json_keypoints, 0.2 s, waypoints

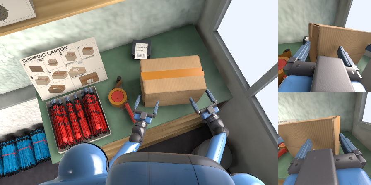R 584 -178 163, 78 61 11, 61 -79 5, 94. L 508 94 163, 99 -11 11, -11 -99 -4, 94. Base. Camera 54 58 1416, 36 7 -93, 19 -98 0
{"right": {"points": [490.5, -251.2, 149.3, 549.6, -132.7, 160.5, 619.3, -222.8, 165.7]}, "left": {"points": [389.1, 106.9, 149.8, 501.6, 37.0, 160.8, 513.7, 150.3, 165.5]}, "base": [0.0, 0.0, 0.000]}

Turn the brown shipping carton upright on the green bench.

{"right": {"points": [504.6, -229.8, 146.1, 563.9, -111.4, 156.5, 633.4, -201.5, 162.1]}, "left": {"points": [412.0, 97.0, 146.3, 524.5, 27.2, 157.1, 536.6, 140.5, 161.8]}, "base": [0.2, 0.1, -0.001]}
